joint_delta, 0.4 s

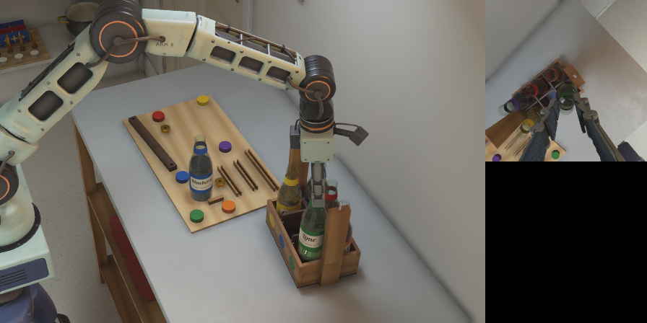R joints 4 42 -19 72 14 61 6, 633 -171 256, 10 -5 -99, -49 -87 0, 29. Torso joints 436. Base. Camera 35 -1055 1309, 32 66 -68, 91 -41 3

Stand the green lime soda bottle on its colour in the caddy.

R493526491529522451485472 T501 B500500500
